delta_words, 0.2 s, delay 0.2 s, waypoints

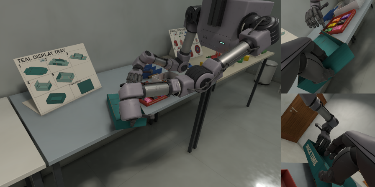R 8 521 971, -8 74 -66, -9 -67 -74, 38, tips 16 20 124, 23 73 125, 5 74 125, -13 73 122, -34 74 109. L -6 562 722, 0 98 21, 9 21 -97, 0, tips 15 -39 124, 21 -56 126, 5 -53 125, -11 -50 122, -29 -50 109. Base. Camera 1378, 3 49 87, 100 -6 0

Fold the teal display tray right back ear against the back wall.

R left 1 up 1 tipaway 0 open 1t500500500i500500500m500500500r500500500l500500500 L right 0 tipaway 0 close 1t504465482i498524489m500508496r500505497l497501500 B500500500
